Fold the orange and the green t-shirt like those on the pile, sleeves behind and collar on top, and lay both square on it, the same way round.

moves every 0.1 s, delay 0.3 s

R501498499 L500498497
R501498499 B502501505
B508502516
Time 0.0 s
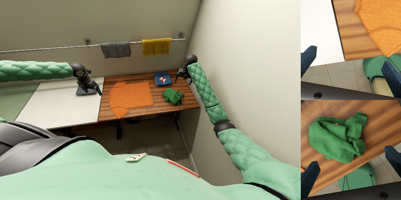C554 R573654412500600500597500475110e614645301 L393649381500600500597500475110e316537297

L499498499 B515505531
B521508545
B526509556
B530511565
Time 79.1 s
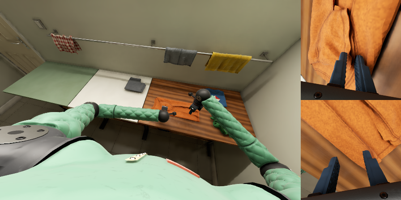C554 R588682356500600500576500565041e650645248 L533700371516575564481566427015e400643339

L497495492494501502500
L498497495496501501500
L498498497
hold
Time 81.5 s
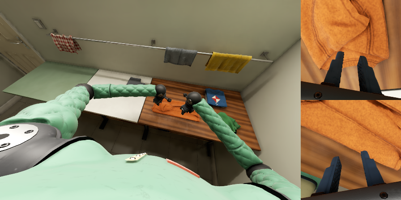C554 R572682354501600506590496543035e639655248 L522688383505599514429514431025e395619358

R482502504501507500497 L498503514497518500503
R479503504501507500500 L498504515497519500500
R478503504501507500500 L499504514497519500500
R478504505501508500500 L499504513497518500500
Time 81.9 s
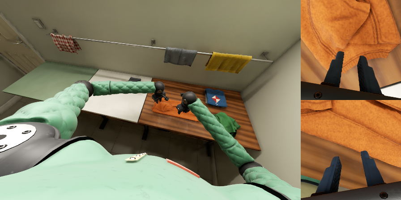C554 R565682355502600507594495534035e633658250 L522690389507599508414510450025e395615361

R477504506501508500500 L499504513497518500500
R475505506501508500500 L499504512497517500500
R474505505501508499500 L499505512497517500500
R474505505500509499500 L499504512497516500500e513494508
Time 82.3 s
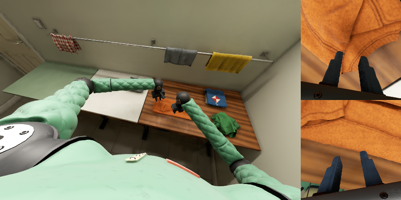C554 R556684358503600508597495523032e624663253 L521692395508600501403508476028e397611363

R475505506501509500500 L499503510497515501500
R473506506501508500500 L500503509498514501500
R474507506501508500500 L500504507498511500500
R475506506501508500500 L500501506498509500500
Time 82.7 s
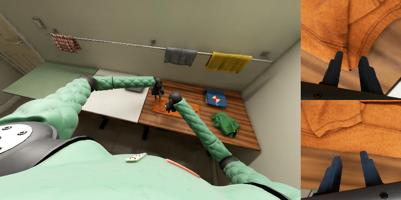C554 R545687361505600508599494511032e613667257 L521695401507600494400507500028e400609366

R475506506501508500497 L500501505499508500500
R476506505501507500500 L501500503500506500500
R477506505501507500500 L501500502500503500500
R479505505501507500500
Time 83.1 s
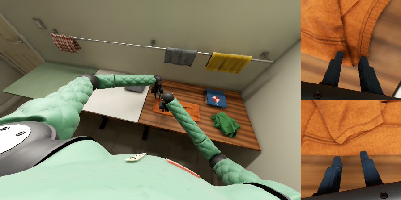C554 R534690364507599509600493498032e601671261 L521697404505599489402507518028e404608367

R479505505500506500500
R481505504500506500500
R482504504501506500500
R485504503501505500500
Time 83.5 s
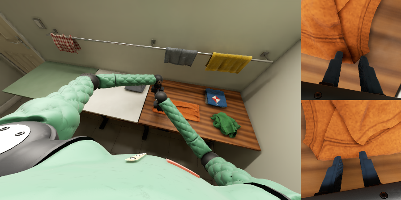C554 R524694367508599509599493487029e591673263 L521698406505599488403507524028e405607368

R487503502501504500500
R489502502500503500500
R491501502500502500500
R494500501501502500500
